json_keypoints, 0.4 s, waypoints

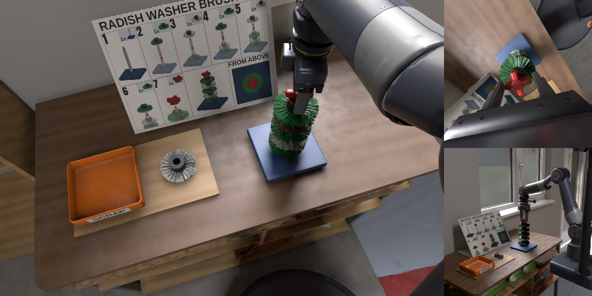R 539 -1 236, 0 0 -100, -97 25 0, 63. Base. Camera 191 171 718, 47 -1 -88, -14 -99 -6
{"arm": {"points": [538.4, -0.9, 356.4, 578.9, -11.6, 236.5, 498.7, 9.0, 236.2]}, "base": [0.0, 0.0, 0.000]}

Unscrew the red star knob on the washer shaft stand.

{"arm": {"points": [538.7, -0.8, 356.8, 568.2, -8.4, 236.9, 510.2, 6.1, 236.7]}, "base": [0.1, 1.0, 0.000]}
